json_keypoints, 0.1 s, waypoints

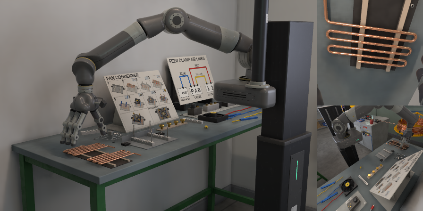R 417 625 68, 0 2 -100, -20 98 2, 152, tips 0 -96 174, 30 94 176, 0 94 176, -30 94 176. Base. Camera -866 1416 466, 72 -67 -18, -68 -73 0
{"arm": {"points": [417.2, 623.1, 187.5, 433.9, 540.6, 66.1, 399.8, 709.5, 68.9], "thumb": [0.0, -95.9, 174.1], "index": [30.3, 93.7, 176.3], "middle": [0.0, 93.8, 176.4], "ring": [-30.3, 93.8, 176.4]}, "base": [0.0, 0.0, 0.000]}

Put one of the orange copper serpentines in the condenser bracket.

{"arm": {"points": [417.7, 624.1, 151.4, 432.8, 540.9, 30.3, 401.0, 710.2, 32.5], "thumb": [0.0, -96.3, 173.9], "index": [30.3, 94.0, 176.2], "middle": [0.0, 94.4, 176.0], "ring": [-30.3, 94.4, 176.0]}, "base": [0.4, 0.0, 0.001]}
